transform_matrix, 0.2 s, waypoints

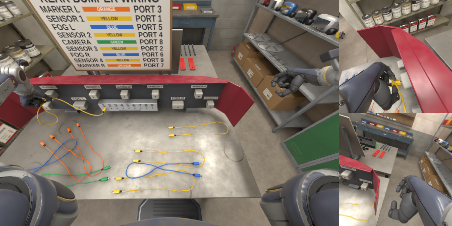R 487 -436 1100, 6 37 -93, 99 -16 0, 14, tips 17 26 106, 17 68 107, 6 43 74, -10 41 65, -21 40 59. L 555 657 964, 34 -21 -92, 12 -96 26, 1, tips 14 -35 106, 19 -57 108, 6 -46 63, -10 -43 55, -22 -42 50. Base. Head 0 52. Camera 107 1 1435, 61 0 -79, 0 -100 0
right matrix: 0.147 0.987 0.059 0.487 0.915 -0.159 0.372 -0.436 0.376 0.000 -0.926 1.100; gripper: 0.014; thumb: 0.017 0.026 0.106; index: 0.017 0.068 0.107; middle: 0.006 0.043 0.074; ring: -0.010 0.041 0.065; little: -0.021 0.040 0.059
left matrix: 0.933 0.121 0.339 0.555 0.199 -0.958 -0.206 0.657 0.300 0.259 -0.918 0.964; gripper: 0.001; thumb: 0.014 -0.035 0.106; index: 0.019 -0.057 0.108; middle: 0.006 -0.046 0.063; ring: -0.010 -0.043 0.055; little: -0.022 -0.042 0.050
base: 0.000 0.000 0.000
head: -0.002 0.908

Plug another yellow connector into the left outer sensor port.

right matrix: 0.147 0.987 0.060 0.487 0.914 -0.159 0.373 -0.437 0.378 0.000 -0.926 1.100; gripper: 0.015; middle: 0.006 0.044 0.073; little: -0.021 0.040 0.058
left matrix: 0.934 0.113 0.338 0.558 0.191 -0.959 -0.208 0.655 0.301 0.259 -0.918 0.965; gripper: 0.000; thumb: 0.020 -0.056 0.094; index: 0.023 -0.037 0.094; middle: 0.006 -0.045 0.062; little: -0.021 -0.042 0.050
head: -0.005 0.907
